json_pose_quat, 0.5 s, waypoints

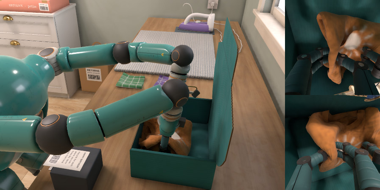R 657 -36 834, -12 29 -95, 0 96 29, 3, tips 0 -8 142, 12 12 145, -12 12 145. L 656 72 834, -10 -25 -96, 5 -97 25, 2, tips 0 9 143, 12 -10 145, -12 -10 144. Base. Camera 728 -644 1382, -20 83 -53, 97 23 0
{"right": {"position": [0.657, -0.036, 0.834], "rotation": [0.057, 0.007, -0.987, -0.147], "gripper": 0.003, "thumb": [0.000, -0.008, 0.142], "index": [0.012, 0.012, 0.145], "middle": [-0.012, 0.012, 0.145]}, "left": {"position": [0.656, 0.072, 0.834], "rotation": [0.126, 0.990, 0.020, -0.055], "gripper": 0.002, "thumb": [0.000, 0.009, 0.143], "index": [0.012, -0.010, 0.145], "middle": [-0.012, -0.010, 0.144]}, "base": [0.000, 0.000, 0.000]}

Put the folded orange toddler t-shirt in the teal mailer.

{"right": {"position": [0.674, -0.036, 0.827], "rotation": [-0.013, 0.017, -0.988, -0.152], "gripper": 0.000, "thumb": [0.000, 0.014, 0.129], "index": [0.012, -0.009, 0.135], "middle": [-0.012, -0.009, 0.135]}, "left": {"position": [0.674, 0.072, 0.827], "rotation": [0.125, 0.992, 0.011, 0.014], "gripper": 0.000, "thumb": [0.000, -0.015, 0.128], "index": [0.012, 0.008, 0.136], "middle": [-0.012, 0.006, 0.136]}}
